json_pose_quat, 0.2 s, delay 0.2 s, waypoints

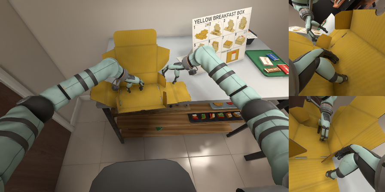R 557 -170 919, -16 19 -97, 63 78 5, 50, tips 13 8 105, 17 70 105, 3 71 105. L 532 13 875, 0 0 -100, -24 97 0, 50, tips 13 -8 104, 18 -71 105, 4 -70 105. Base. Camera 111 -7 1402, 58 -4 -81, -7 -100 0
{"right": {"position": [0.557, -0.170, 0.919], "rotation": [0.110, -0.326, -0.937, -0.065], "gripper": 0.050, "thumb": [0.013, 0.008, 0.105], "index": [0.017, 0.070, 0.105], "middle": [0.003, 0.071, 0.105]}, "left": {"position": [0.532, 0.013, 0.875], "rotation": [0.001, -0.121, 0.993, -0.002], "gripper": 0.050, "thumb": [0.013, -0.008, 0.104], "index": [0.018, -0.071, 0.105], "middle": [0.004, -0.070, 0.105]}, "base": [0.000, 0.000, 0.000]}

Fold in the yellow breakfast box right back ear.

{"right": {"position": [0.561, -0.110, 0.909], "rotation": [0.006, -0.134, -0.991, 0.012], "index": [0.018, 0.070, 0.105], "middle": [0.004, 0.071, 0.105]}, "left": {"position": [0.532, 0.013, 0.868], "rotation": [-0.001, -0.117, 0.993, 0.000], "thumb": [0.013, -0.010, 0.105], "middle": [0.004, -0.074, 0.106]}}
